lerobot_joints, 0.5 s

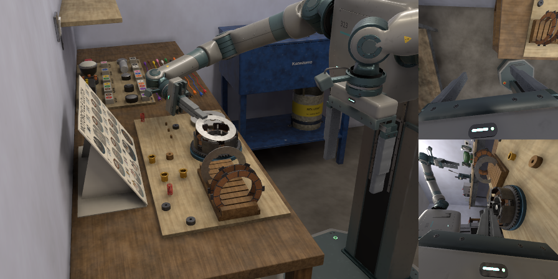R joints 41 59 -53 81 -38 90 -11, 487 -294 917, -33 91 -26, 9 -25 -96, 2. L joints -26 121 27 124 112 -73 45, 455 391 1081, 0 0 -100, 0 -100 0, 128. Torso joints 716. Base. Camera 1021 976 1552, -36 -81 -46, -91 41 -2
{"right_j1.pos": 40.7, "right_j2.pos": 58.9, "right_j3.pos": -52.6, "right_j4.pos": 81.5, "right_j5.pos": -37.8, "right_j6.pos": 90.4, "right_j7.pos": -10.7, "right_grip.pos": 1, "left_j1.pos": -26.4, "left_j2.pos": 120.9, "left_j3.pos": 27.4, "left_j4.pos": 124.0, "left_j5.pos": 111.9, "left_j6.pos": -73.0, "left_j7.pos": 45.0, "left_grip.pos": 100, "t1.pos": 715.9, "forward.pos": 0.0, "left.pos": 0.0, "turn_left.pos": 0.0}

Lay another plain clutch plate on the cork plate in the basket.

{"right_j1.pos": 39.6, "right_j2.pos": 57.6, "right_j3.pos": -53.0, "right_j4.pos": 79.3, "right_j5.pos": -38.6, "right_j6.pos": 90.7, "right_j7.pos": -12.9, "right_grip.pos": 0, "left_j1.pos": -26.4, "left_j2.pos": 120.9, "left_j3.pos": 27.4, "left_j4.pos": 124.0, "left_j5.pos": 111.9, "left_j6.pos": -73.0, "left_j7.pos": 45.0, "left_grip.pos": 100, "t1.pos": 716.0, "forward.pos": 0.0, "left.pos": 0.1, "turn_left.pos": 0.0}
